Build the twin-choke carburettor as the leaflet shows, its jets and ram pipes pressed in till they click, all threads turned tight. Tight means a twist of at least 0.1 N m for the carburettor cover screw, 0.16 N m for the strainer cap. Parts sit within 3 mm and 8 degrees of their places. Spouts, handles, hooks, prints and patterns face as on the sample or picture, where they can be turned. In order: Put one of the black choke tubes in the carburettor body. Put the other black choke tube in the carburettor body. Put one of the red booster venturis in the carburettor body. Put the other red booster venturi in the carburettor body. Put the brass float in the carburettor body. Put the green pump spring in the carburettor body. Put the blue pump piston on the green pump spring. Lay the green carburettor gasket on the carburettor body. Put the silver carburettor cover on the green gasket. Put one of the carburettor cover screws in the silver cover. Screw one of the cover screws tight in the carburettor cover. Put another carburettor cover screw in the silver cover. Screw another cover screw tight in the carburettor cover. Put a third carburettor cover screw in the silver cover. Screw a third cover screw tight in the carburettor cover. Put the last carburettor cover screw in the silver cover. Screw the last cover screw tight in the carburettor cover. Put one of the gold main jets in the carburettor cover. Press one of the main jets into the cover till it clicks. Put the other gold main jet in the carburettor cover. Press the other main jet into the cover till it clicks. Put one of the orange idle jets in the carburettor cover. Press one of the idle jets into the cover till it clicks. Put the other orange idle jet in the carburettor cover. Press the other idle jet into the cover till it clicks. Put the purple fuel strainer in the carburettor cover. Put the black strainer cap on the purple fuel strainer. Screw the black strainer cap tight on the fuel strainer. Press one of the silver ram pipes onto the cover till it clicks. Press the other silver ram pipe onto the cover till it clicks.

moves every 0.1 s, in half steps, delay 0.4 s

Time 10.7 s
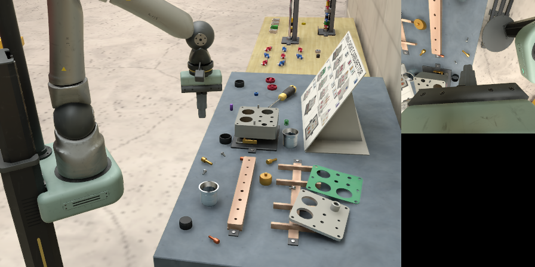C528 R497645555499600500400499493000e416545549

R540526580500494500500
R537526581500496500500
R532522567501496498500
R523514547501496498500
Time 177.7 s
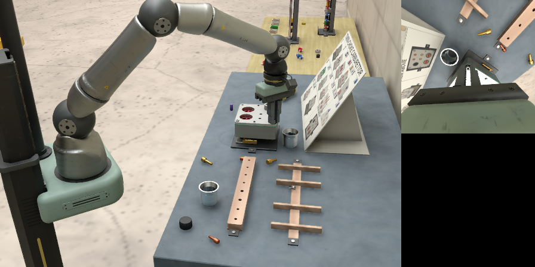C528 R550662576500600500408500462009e472570545

R499500502500604500500
R499500502500604500500
R499500502500604500500e496498517
R499500502500604500500
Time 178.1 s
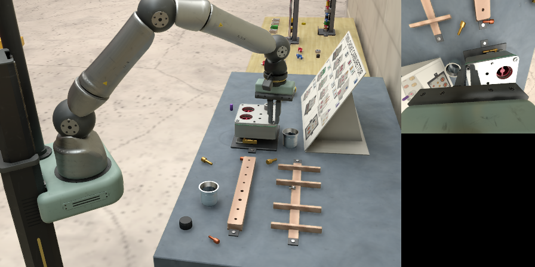C528 R550662576500600500408500540009e470569551

R499500502502606501500
R499500502502604501500
R499500502500604500500
R499500502500604500500
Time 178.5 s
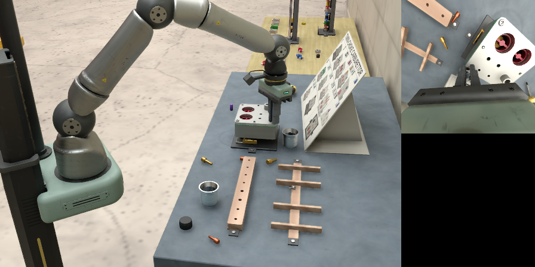C528 R550662576500600500465500594009e469568556

R499500502500606500500
R499500502500604500500
R499500502500604500500
R499500502500604500500
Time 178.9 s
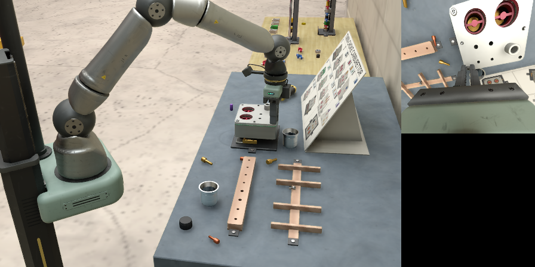C528 R550662575500600500543500590009e468568561

R499500502500604500500
R499500502500604500500
R499500502500604500500
R499500502500604500500
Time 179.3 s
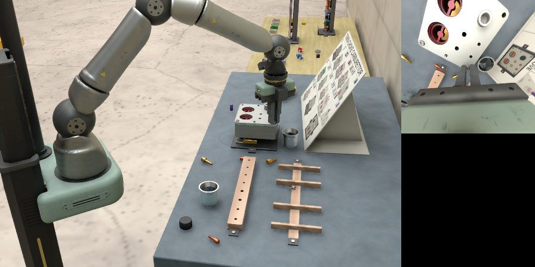C528 R550662575500600500595500532009e467569567

R499500502500604500500
R499500502500604500500
R499500502500602500500
R499500502500580500500
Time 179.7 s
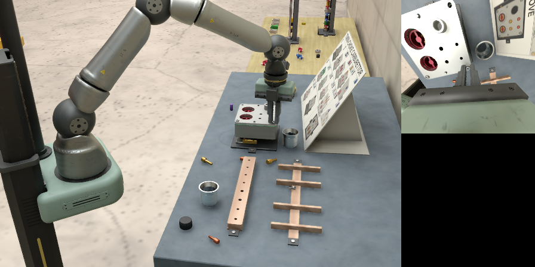C528 R550662575500600500589500455009e466570573

R499500502500558500500
R499500502500548500500
R500502500500546500500e498514528
R500500500500534500500e498522542
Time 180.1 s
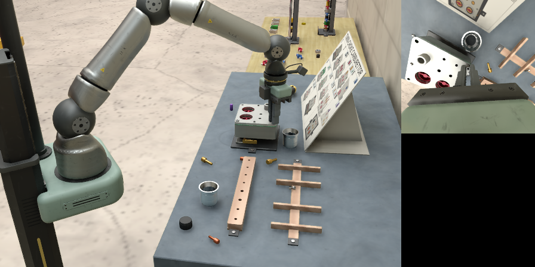C528 R550662575500600500533500406009e465572579

R499500502500516500500
hold
hold
R500500500500498500510
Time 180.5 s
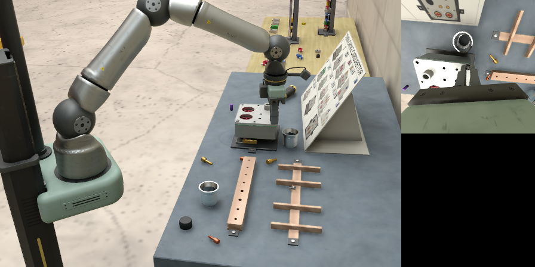C528 R550662575500600500497500400009e465574584

hold
hold
hold
R500500500500492500500
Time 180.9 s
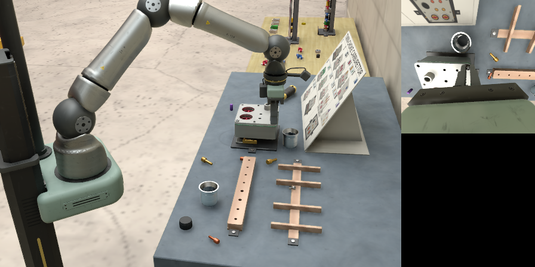C528 R550662576500600500492500400009e465576588

R500500500500454500500
R500500500500414500500
R499500497500394500500
R500500500500392500500
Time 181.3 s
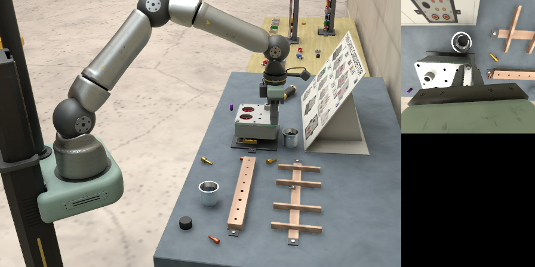C528 R550662576500600500494500400019e465576588

R500498500500392500500
R500500500500392500500
R500500500500390500500
R500500500500390500500
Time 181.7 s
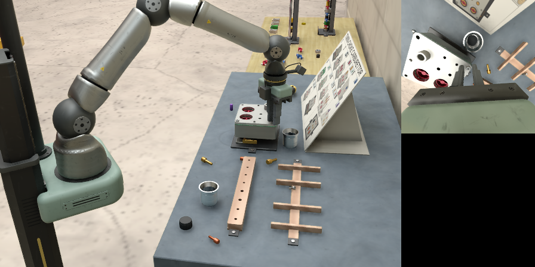C528 R550662576500600500555500417019e465573583

R500500500500392500500
R500500500500392500500
R500500500500392500500
R500500500500392500500
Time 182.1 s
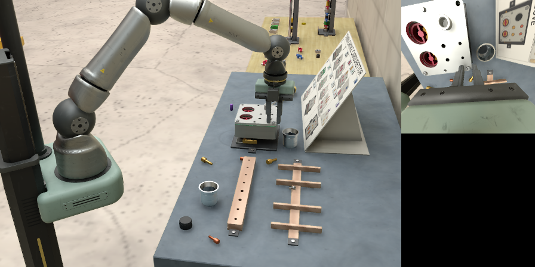C528 R550662576500600500599500485019e466571576

R500500500500392500500
R500500500500392500500
R500500500500392500500
R500500500500392500500
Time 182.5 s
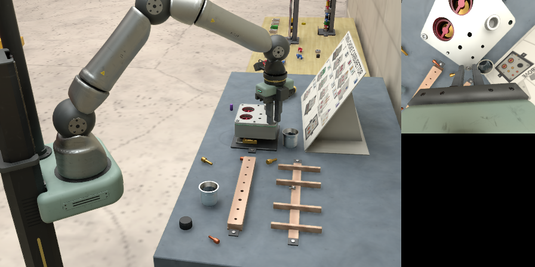C528 R550662576500600500584500554019e466569570

R500500500499392502500
R500500500499392502500
R500500500500392500500
R500500500500392500500
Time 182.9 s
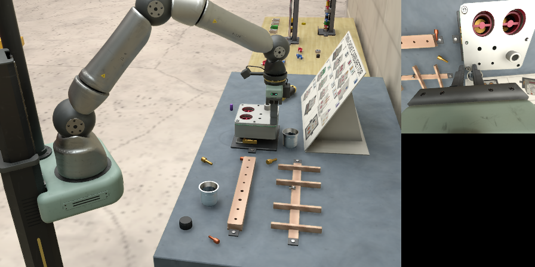C528 R550662576501600500507500600019e467568564

R499500502500392500500
R499500502502392501500
R500500500500392500500
R501500498500390500500
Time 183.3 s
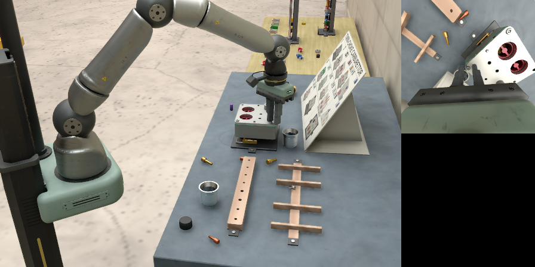C528 R550662576500600500431500572019e468568558

R500500500500390500500
R500500500500392500500
R500502500500392500500
R500502500500392500500
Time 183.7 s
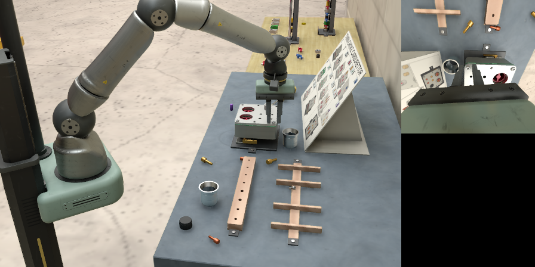C528 R550662576500600500400500498019e470569552

R500500500500392500500
R500498500500392500500
R500500500500392500500
R500502500500396500500
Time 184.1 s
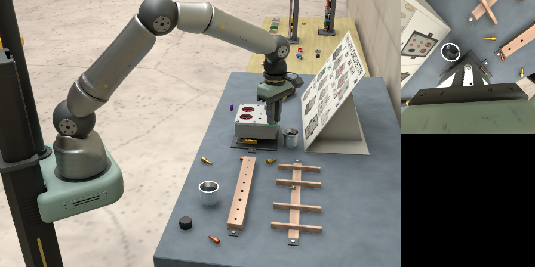C528 R550662576500600500434500424019e471570546

R500500500500420500500
R500500500502448501500e515522457
R500500500502474501500e515524457
R502500497500492500500
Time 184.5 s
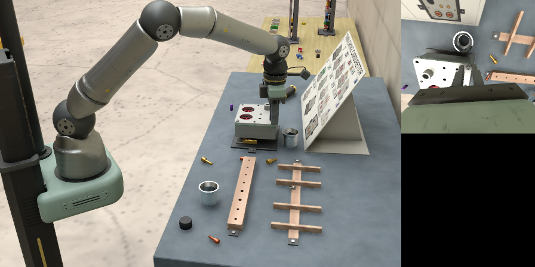C528 R550662576500600500511500401019e473572540

hold
R499500502500500500481
hold
hold
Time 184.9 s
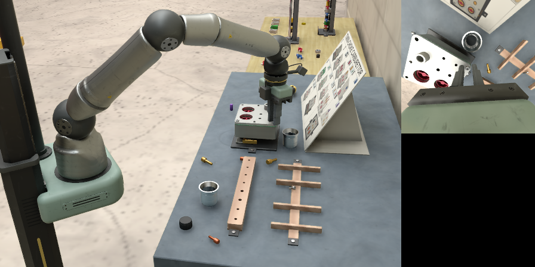C528 R550662575500600500544500410019e475576533

hold
hold
hold
R499500502500546500500
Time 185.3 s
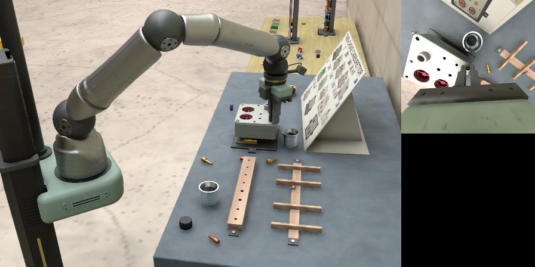C528 R550662576500600500544500410009e475576533

R499500502500590500500
R499500502500604500500
R499500502500604500500
R499500502500604500500
R499500502500604500500
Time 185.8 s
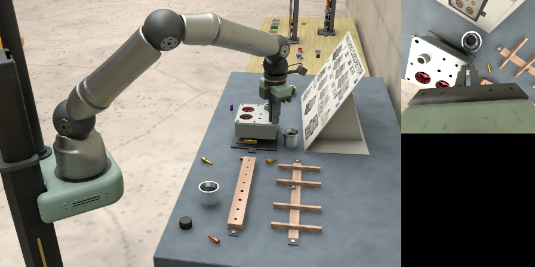C528 R550662575500600500531500405009e475575534

R499500502500604500500
R499500502500606500500
R499500502500606500500
R499500502502604501500
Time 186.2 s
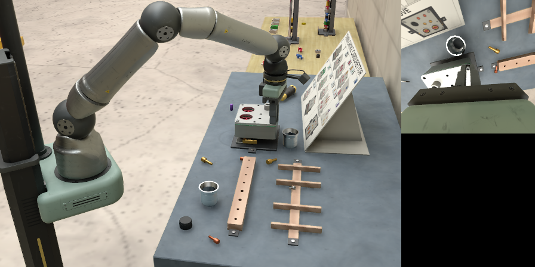C528 R550662575500600500454500411009e473572540

R499500502502604501500
R499500502500604500500
R499500502499604502500
R499500502500604500500
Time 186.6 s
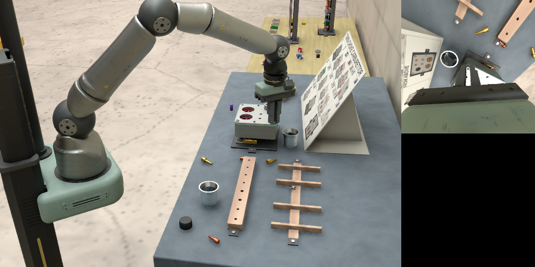C528 R550662575500600500404500472009e471570546

R499500502500604500500
R499500502500604500500
R499500502502604501500e498498518
R499500502502604501500
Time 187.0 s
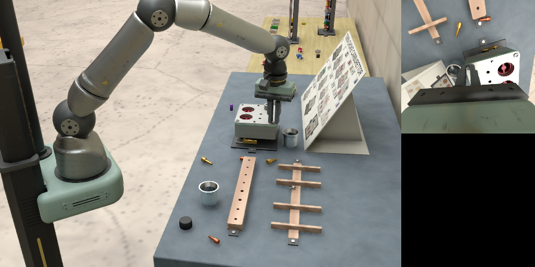C528 R550662575500600500413500549009e470569552

R499500502500604500500
R499500502500606500500
R499500502500606500500
R499500502500604500500
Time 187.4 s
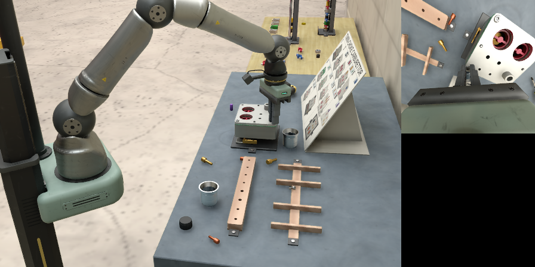C528 R550662575500600500474500597009e469568558

R499500502500604500500
R499500502502604501500
R499500502502604501500
R499500502500604500500
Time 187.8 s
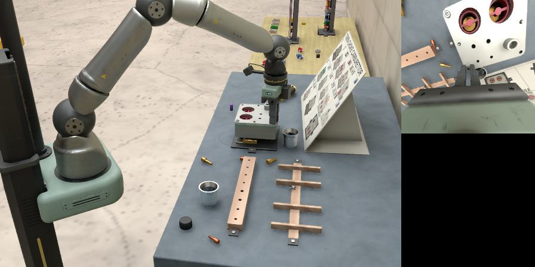C528 R550662575500600500552500586009e468568563

R499500502500604500500
R499500502500606500500
R499498502500604500500
R499498502500604500500
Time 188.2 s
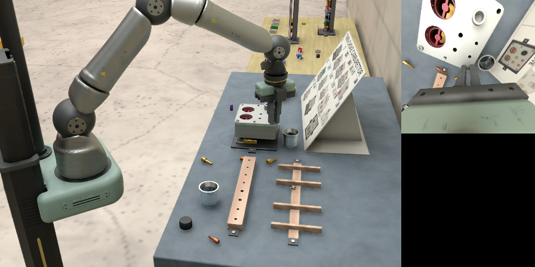C528 R550662576500600500597500523009e467569569

R499498502500604500500
R499498502500600500500
R499498502500580500500
R499498502500558500500
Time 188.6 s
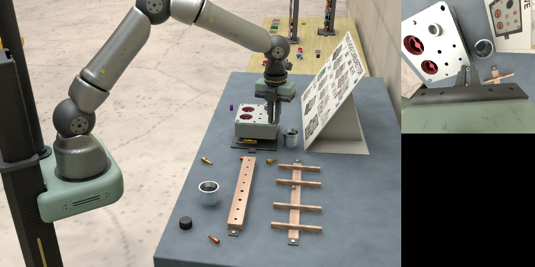C528 R550662576500600500584500446009e466570575

R499498502500548500500
R498500499499546502500e499514523
R499498502500536500500e497522539
R499498502500516500500
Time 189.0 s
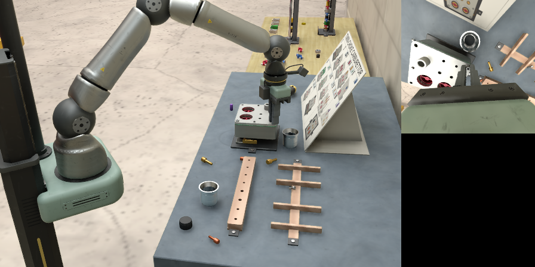C528 R550663576500600500527500404009e465572581

hold
hold
R499498502500498500510
R499498502500498500509
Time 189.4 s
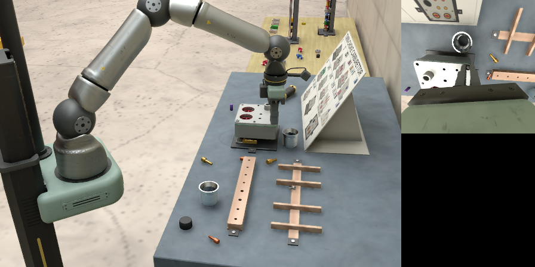C528 R550663575500600500494500400009e465575587

hold
hold
R501500498500476500500
R501500498500432500500
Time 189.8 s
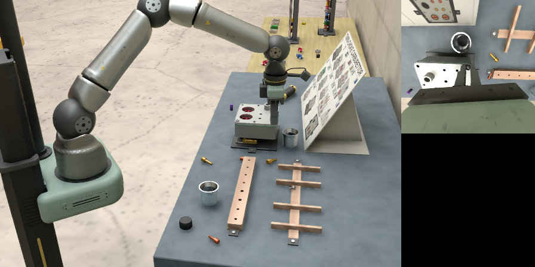C528 R550662576500600500493500400019e465576588

R499500497500402500500
R498502499500392500500
R500500500500390500500
R500500500500392500500
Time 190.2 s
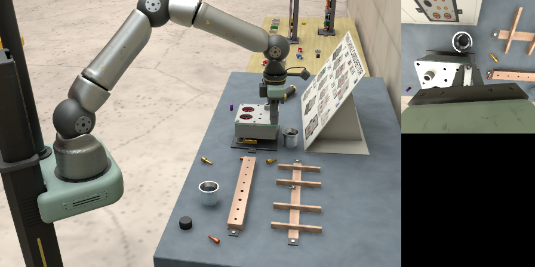C528 R550662576500600500500500400018e465575587

R500500500500392500500
R500500500500392500500
R500500500500390500500
R500500500499392502500
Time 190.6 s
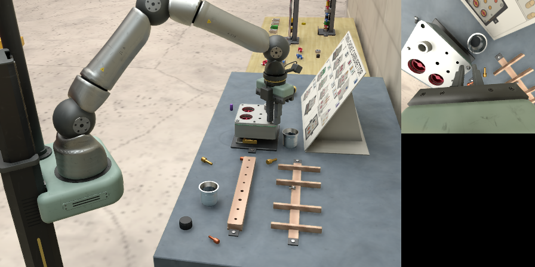C528 R550662576500600500571500430018e465572580

R500500500499392502500
R500500500500392500500
R500500500500392500500
R500500500500392500500
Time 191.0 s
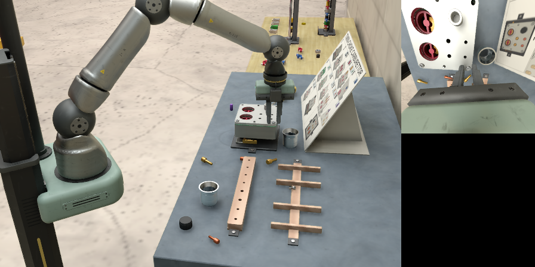C528 R550663576500600500600500506018e466570574

R500500500502392501500
R500500500502392501500
R500500500500392500500
R500500500500390500500
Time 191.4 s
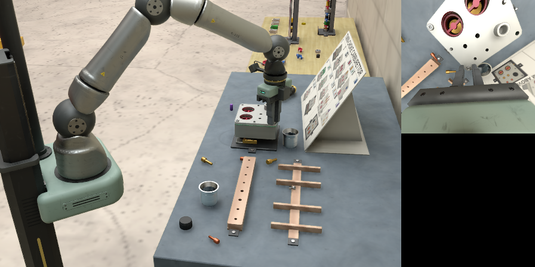C528 R550662576500600500564500577018e467569568

R500500500500392500500
R500502500500392500500
R500500500500390500500
R500500500500392500500
